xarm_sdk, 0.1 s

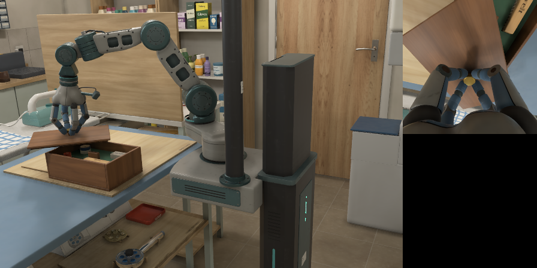R 560 183 156, 12 3 -99, 43 90 8, 20, tips 0 -20 157, 18 0 157, 0 19 157, -21 0 157. Base. Camera -558 1188 584, 48 -82 -31, -87 -49 -4
arm.set_servo_cartesian([559.5, 183.4, 155.7, 175.3, 5.3, 153.9])
arm.set_gripper_position(106)
arm.move_thumb(0.0, -19.5, 156.6)
arm.move_index(18.4, 0.0, 156.7)
arm.move_middle(0.0, 19.4, 157.0)
arm.move_ring(-20.8, 0.0, 157.3)
base.move(0.0, 0.0, 0.0)

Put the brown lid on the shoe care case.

arm.set_servo_cartesian([534.4, 187.4, 157.6, 175.5, 5.2, 144.3])
arm.set_gripper_position(26)
arm.move_thumb(0.0, 6.7, 141.3)
arm.move_index(-18.4, 0.0, 129.3)
arm.move_middle(-1.5, -19.6, 128.9)
arm.move_ring(19.1, 0.0, 128.3)
